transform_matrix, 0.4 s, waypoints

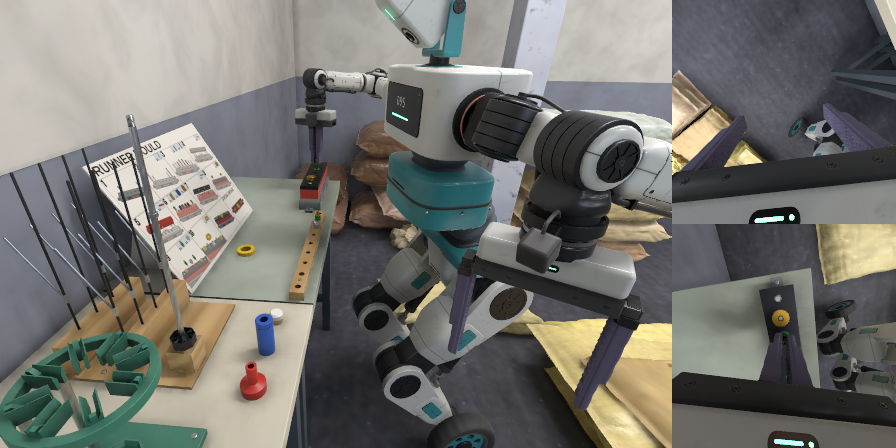R 282 -403 113, 0 0 -100, -84 55 0, 8. L 180 520 116, 0 0 -100, 71 -71 0, 128. Base. Camera 450 772 450, -18 -88 -44, -98 19 1
right matrix: -0.549 -0.836 -0.004 0.282 -0.836 0.549 -0.005 -0.403 0.006 0.001 -1.000 0.113; gripper: 0.008
left matrix: 0.706 0.708 0.004 0.180 0.708 -0.706 0.002 0.520 0.004 0.001 -1.000 0.116; gripper: 0.128
base: 0.000 0.000 0.000

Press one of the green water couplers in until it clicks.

right matrix: -0.584 -0.812 -0.004 0.282 -0.812 0.584 -0.005 -0.403 0.006 0.001 -1.000 0.111; gripper: 0.000
